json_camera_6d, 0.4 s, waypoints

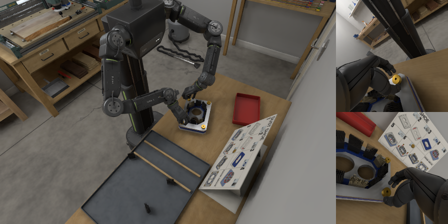R 82 52 1190, 6 62 78, 74 50 -45, 31, tips 12 17 104, 20 61 105, 6 62 106, -9 34 56, -18 33 50. L 138 -92 1305, 6 64 77, 99 6 -12, 31, tips 13 -17 104, 20 -61 105, 6 -62 106, -8 -34 55, -18 -33 50. Base. Camera 1873, -5 -63 -78
{"right": {"position": [0.082, 0.052, 1.190], "rotation": [0.666, -0.606, 0.436, 0.744, 0.496, -0.448], "gripper": 0.031, "thumb": [0.012, 0.017, 0.104], "index": [0.020, 0.061, 0.105], "middle": [0.006, 0.062, 0.106], "ring": [-0.009, 0.034, 0.056], "little": [-0.018, 0.033, 0.050]}, "left": {"position": [0.138, -0.092, 1.305], "rotation": [0.129, -0.770, 0.625, 0.990, 0.064, -0.125], "gripper": 0.031, "thumb": [0.013, -0.017, 0.104], "index": [0.020, -0.061, 0.105], "middle": [0.006, -0.062, 0.106], "ring": [-0.008, -0.034, 0.055], "little": [-0.018, -0.033, 0.050]}, "base": [0.000, 0.000, 0.000]}

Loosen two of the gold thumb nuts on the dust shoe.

{"right": {"position": [0.082, 0.058, 1.198], "rotation": [0.696, -0.580, 0.423, 0.715, 0.515, -0.472], "gripper": 0.021, "thumb": [0.012, 0.022, 0.104], "index": [0.020, 0.057, 0.105], "middle": [0.006, 0.056, 0.105], "ring": [-0.009, 0.034, 0.056], "little": [-0.018, 0.033, 0.050]}, "left": {"position": [0.138, -0.087, 1.313], "rotation": [0.174, -0.768, 0.617, 0.983, 0.099, -0.153], "gripper": 0.021, "thumb": [0.013, -0.021, 0.104], "index": [0.020, -0.054, 0.105], "middle": [0.006, -0.056, 0.106], "ring": [-0.008, -0.034, 0.055], "little": [-0.017, -0.033, 0.050]}, "base": [0.000, 0.000, 0.000]}
